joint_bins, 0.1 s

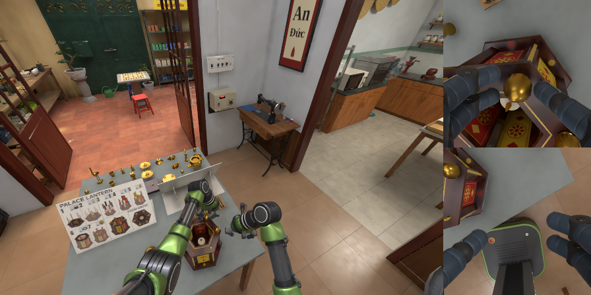R joints -5 -3 122 38 -99 109, 463 -129 1096, 17 -2 -99, -9 -100 0, 53, tips 0 -36 145, 12 35 146, -12 34 146. L joints -19 32 56 28 -84 98, 621 14 986, 2 20 -98, -15 -97 -20, 30, tips 0 24 145, 12 -23 147, -12 -23 147. Torso joints 822. Base. Head -6 38. Camera 121 -10 1841, 78 -9 -62, -11 -99 0

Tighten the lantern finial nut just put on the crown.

128 128 128 128 128 128 108 128 128 128 128 128 128 128 128 128 127 124 133 115 144 172 61 128 128 128 128 128 128 128 128 128 128 128 128 128 128 128
